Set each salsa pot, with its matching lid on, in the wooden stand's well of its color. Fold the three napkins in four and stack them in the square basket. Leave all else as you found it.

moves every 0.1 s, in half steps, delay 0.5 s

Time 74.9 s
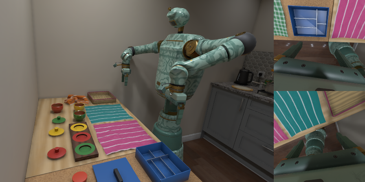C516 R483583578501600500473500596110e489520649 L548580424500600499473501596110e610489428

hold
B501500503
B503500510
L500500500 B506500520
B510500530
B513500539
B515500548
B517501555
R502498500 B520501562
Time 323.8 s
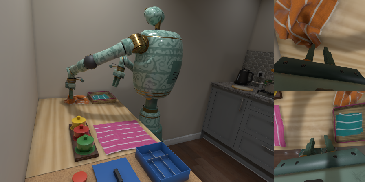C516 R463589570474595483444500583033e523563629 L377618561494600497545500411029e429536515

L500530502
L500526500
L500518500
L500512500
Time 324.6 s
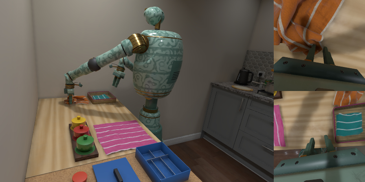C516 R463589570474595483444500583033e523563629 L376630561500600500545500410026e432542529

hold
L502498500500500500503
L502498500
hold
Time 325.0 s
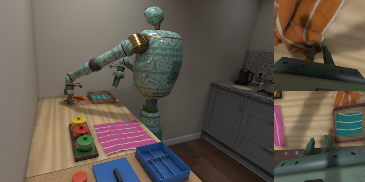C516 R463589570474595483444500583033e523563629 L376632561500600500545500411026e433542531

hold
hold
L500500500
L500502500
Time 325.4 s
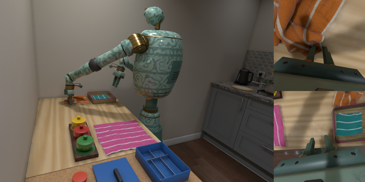C516 R463589570474595483444500583033e523563629 L376632561500600500545500410025e433542531

L500504500
L502506500
hold
hold
hold
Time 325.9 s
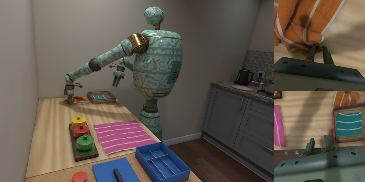C516 R463589570474595483444500583033e523563629 L376632561500600500545500410025e433542531

hold
L502506498
hold
L502504498
hold
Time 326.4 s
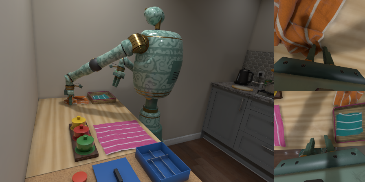C516 R463589570474595483444500583033e523563629 L376632561500600501545501411025e433542533

hold
hold
L502504498498500500494
L502502498
hold
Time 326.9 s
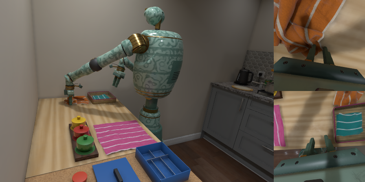C516 R463589570474595483444500583033e523563629 L376632561500600501545501411025e433542533

hold
L502504498500500500495
hold
hold
L503502496
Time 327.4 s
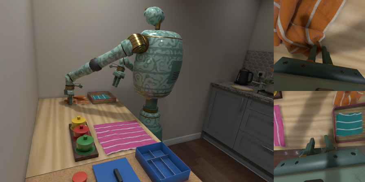C516 R463589570474595483444500583033e523563629 L376632561500600500545501411019e433542533

L503502496498500500496
hold
hold
L502504498
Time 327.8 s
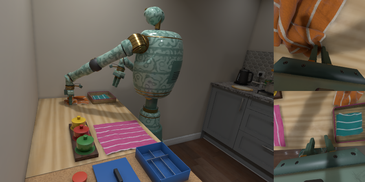C516 R463589570474595483444500583033e523563629 L376632562500600501545501411014e433542533

L502504498500500500495
L502502498500500500495
R500500500
hold
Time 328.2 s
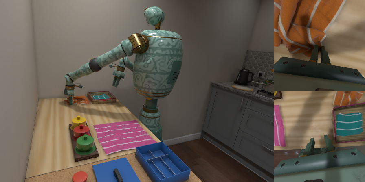C516 R463589570474595483444500583033e523563629 L376632561499600500545501411010e433542532

L502504498
hold
hold
L503502496
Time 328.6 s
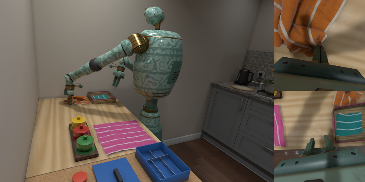C516 R463589570474595483444500583033e523563629 L376632561499600501545501411002e433543532

hold
hold
L502504498
hold
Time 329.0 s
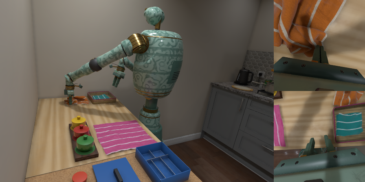C516 R463589570474595483444500583033e523563629 L376632562499600501545501411002e433543533

L502502498
hold
hold
hold
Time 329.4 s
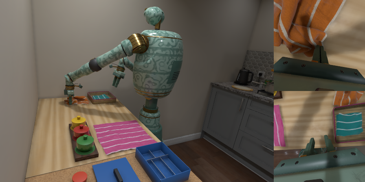C516 R463589570474595483444500583033e523563629 L376632561499600501545501411002e433543532

L502504498
hold
hold
L502502498
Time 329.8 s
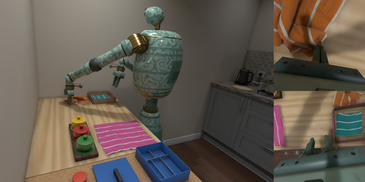C516 R463589570474595483444500583033e523563629 L376632561499600501545501411002e433543532

hold
hold
L502504498
hold
L502502498
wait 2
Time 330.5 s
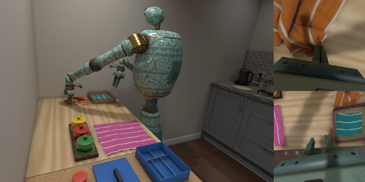C516 R463589570474595483444500583033e523563629 L376632561499600501545501411002e433543532

L502504498
hold
L502502498
hold
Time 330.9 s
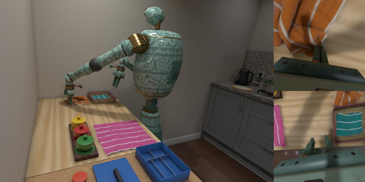C516 R463589570474595483444500583033e523563629 L376632561499600501545501411002e433543532

hold
hold
L502504498
hold
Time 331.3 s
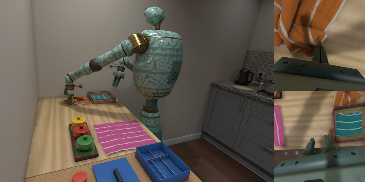C516 R463589570474595483444500583033e523563629 L376632561499600501545501411002e433543532

hold
L502502498
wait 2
L502504498
hold
L502502498
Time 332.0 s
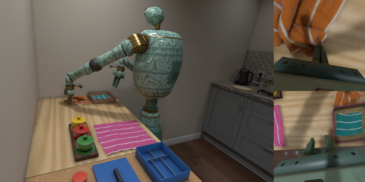C516 R463589570474595483444500583033e523563629 L376632561499600501545501411002e433543532

hold
hold
L502504498
hold
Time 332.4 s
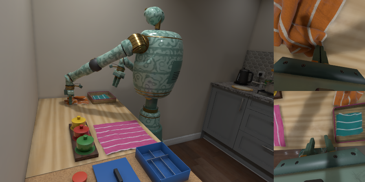C516 R463589570474595483444500583033e523563629 L376632561499600501545501411002e433543532

L502502498
hold
hold
L502504498
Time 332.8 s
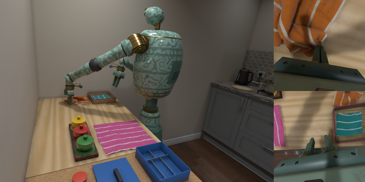C516 R463589570474595483444500583033e523563629 L376632561499600501545501411002e433543532

hold
L502502498
hold
hold
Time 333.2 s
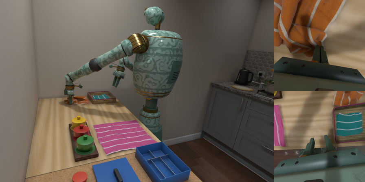C516 R463589570474595483444500583033e523563629 L376632561499600501545501411002e433543532

hold
hold
hold
L502490498
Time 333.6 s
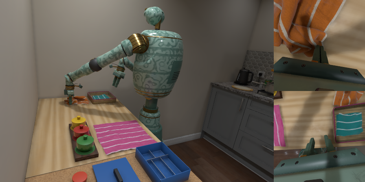C516 R463589570474595483444500583033e523563629 L376632561499600501545501411002e433543532

L505478497
L505464493
L510454489500496500500
L513452484502488502500
L515456480503482507500
L516456478505480507500
L516456478507480507500
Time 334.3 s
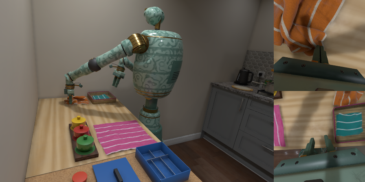C516 R463589570474595483444500583033e523563629 L376630561499600500545501411002e432542528

L516460478507482507500
L515464480505484507500
L510472488503488505500
L507480493502492502500
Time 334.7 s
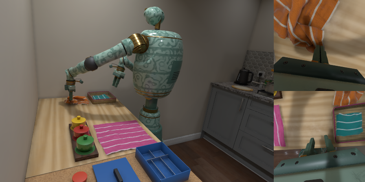C516 R463589570474595483444500583033e523563629 L379620558496600501552503414002e430538512

L503490496
hold
hold
hold
